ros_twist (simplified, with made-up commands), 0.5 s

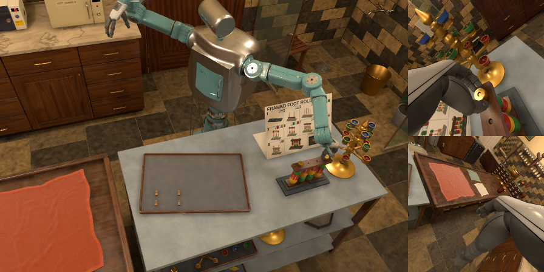R 444 -363 1315, 0 0 -100, 100 0 0, 96, tips 15 -12 123, 21 106 124, 4 106 125. L 139 764 994, 1 1 -100, 96 -29 1, 31, tips 15 -24 124, 24 -69 126, 6 -69 125. Base. Camera 1384 906 2281, -54 -39 -75, -64 76 7

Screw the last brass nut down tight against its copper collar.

right_twist: {linear: {x: 0.000, y: 0.000, z: 0.000}, angular: {x: 0.00, y: 0.00, z: 0.00}}
right_gripper: {position: 0.096}
right_thumb: {thumb_x: 0.000, thumb_y: 0.000, thumb_z: 0.000}
right_index: {index_x: 0.000, index_y: 0.000, index_z: 0.000}
right_middle: {middle_x: 0.000, middle_y: 0.000, middle_z: 0.000}
left_twist: {linear: {x: 0.002, y: -0.001, z: 0.000}, angular: {x: 0.00, y: 0.00, z: 0.00}}
left_gripper: {position: 0.007}
left_thumb: {thumb_x: 0.001, thumb_y: -0.027, thumb_z: -0.005}
left_index: {index_x: 0.000, index_y: 0.023, index_z: -0.003}
left_middle: {middle_x: 0.000, middle_y: 0.017, middle_z: -0.003}
cmd_vel: {linear: {x: 0.000, y: 0.000}, angular: {z: 0.000}}
